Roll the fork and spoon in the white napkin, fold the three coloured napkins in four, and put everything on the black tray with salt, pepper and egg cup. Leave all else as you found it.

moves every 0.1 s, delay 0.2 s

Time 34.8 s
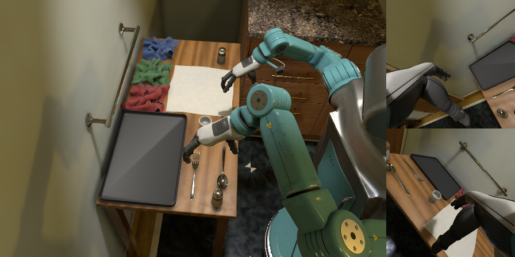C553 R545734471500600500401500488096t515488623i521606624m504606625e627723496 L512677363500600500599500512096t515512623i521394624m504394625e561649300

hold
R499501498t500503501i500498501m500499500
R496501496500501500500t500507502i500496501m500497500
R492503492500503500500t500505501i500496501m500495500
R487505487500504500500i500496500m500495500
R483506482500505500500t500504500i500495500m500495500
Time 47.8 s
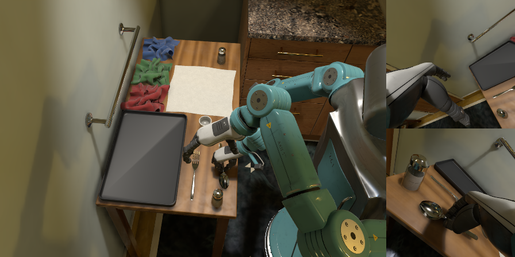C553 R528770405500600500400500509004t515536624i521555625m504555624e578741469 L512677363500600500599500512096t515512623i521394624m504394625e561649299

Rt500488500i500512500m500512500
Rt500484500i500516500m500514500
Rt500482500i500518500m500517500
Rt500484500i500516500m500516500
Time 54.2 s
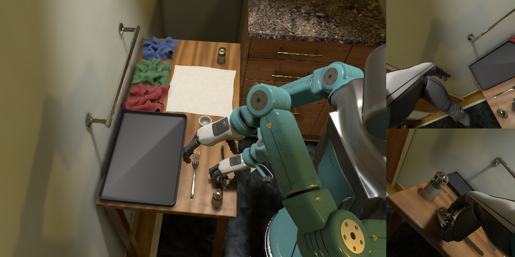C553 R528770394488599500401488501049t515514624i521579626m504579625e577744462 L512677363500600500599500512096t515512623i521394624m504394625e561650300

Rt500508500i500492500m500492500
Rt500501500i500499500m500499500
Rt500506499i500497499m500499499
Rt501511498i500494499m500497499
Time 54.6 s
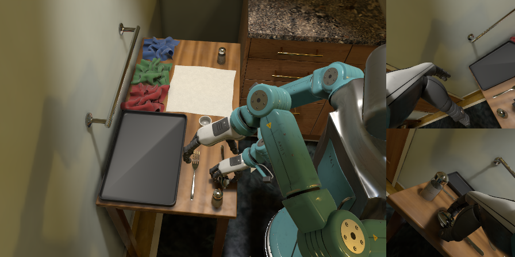C553 R528770394488599500401488501042t515517624i521574626m504574625e577744462 L512677363500600500599500512096t515512623i521394624m504394625e561650300

Rt501515498i500491499m500495499
Ri500493499
Rt500508499i500494499m500496500
Rt500506499i500495499m500496500
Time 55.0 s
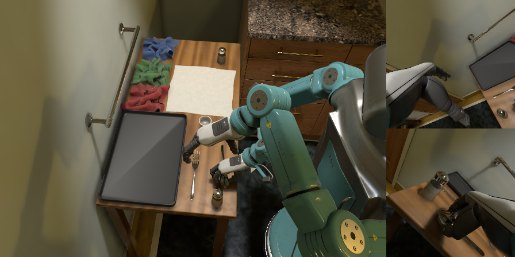C553 R528771394488599501401488501027t516528623i521568625m504572624e577744462 L512677363500600500599500512096t515512623i521394624m504394625e561650300

hold
Rt500502500i500498500
Rt500498500i500501500
Rt500495501i500503501m500502501
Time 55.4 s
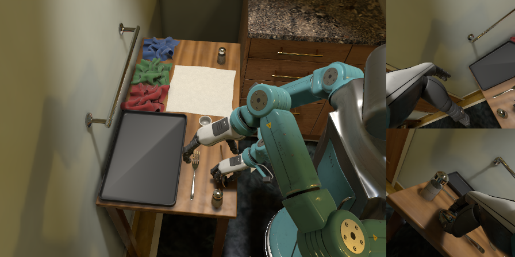C553 R528771394488599501401488501017t516534622i521564624m504568624e577744462 L512677363500600500599500512096t515512623i521394624m504394625e561650300

Rt500494501i500504501
Rt500498501i500501501m500499501
Rt500499501m500499500
Rt499497501i500501500
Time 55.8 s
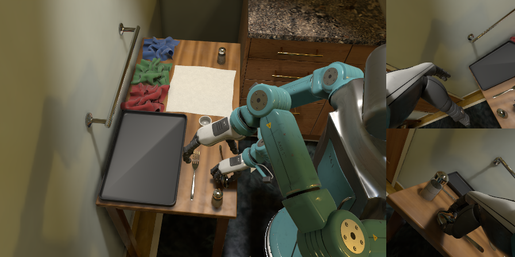C553 R528771394488599501401488501024t516529623i521567625m504569625e577744462 L512677363500600500599500512096t515512623i521394624m504394625e561650300

Rm500501500
Rt499496500
Rt500497500
hold
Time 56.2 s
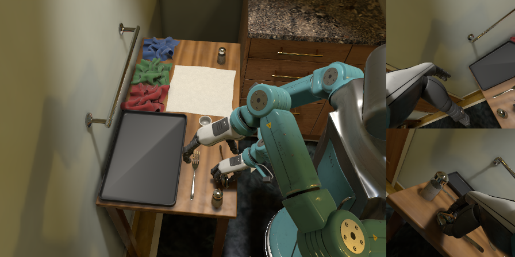C553 R528771394488599501401488501027t515526624i521568625m504568625e577744462 L512677363500600500599500512096t515512623i521394624m504394625e561650300

R500500500
Rt500501500
Rt500503500i500498500m500497500
R500499500500499498500t500504500i500497500m500495500
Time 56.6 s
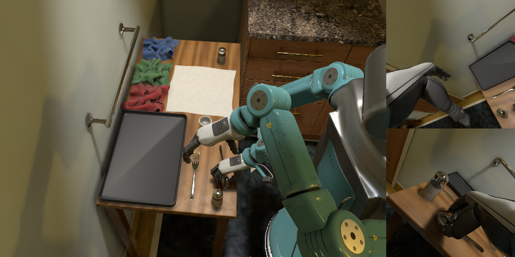C553 R528771394488599501401488501029t515525624i521568625m504568625e577744462 L512677363500600500599500512096t515512623i521394624m504394625e561650300

R499499500500498496500t500504500i500496500m500495500
R498499500500497495500t500504500i500496500m500495500
R498498500500497495500t500503500i500496500m500495500
R499498500500499496500t500498500i500496500m500495500
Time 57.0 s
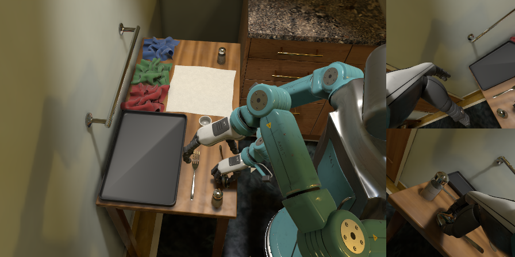C553 R528770394491600500400491499021t515528624i521565625m504564625e576744462 L512677363500600500599500512096t515512623i521394624m504394625e561650300

R499499500500500497500i500496500m500495500
R500500500i500496500m500495500
Ri500496500m500495500
Ri500496500m500494499
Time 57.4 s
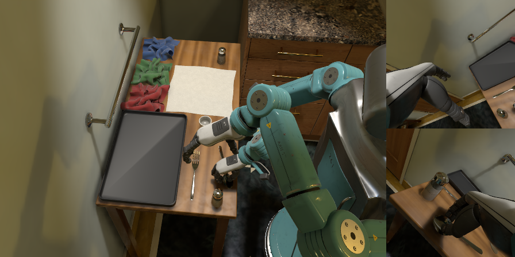C553 R528770394497600500400497498016t515528624i521560625m504558626e575743462 L512677362500600500599500512096t515512623i521394624m504394625e561650300

Ri500496500m500495499
Ri500496500m500496500
Ri500495500
Rt500501500m500501500
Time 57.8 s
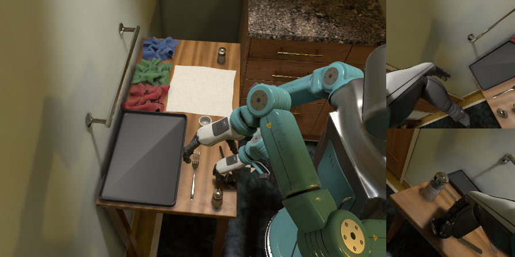C553 R528770394497600500400497498012t515527624i521555625m504552625e575743462 L512677363500600500599500512096t515512623i521394624m504394625e561650300

Rt501510498i500496498m500497498
Rt500504500i500498500m500499500
Rt500505500
Rt499502501m500501501
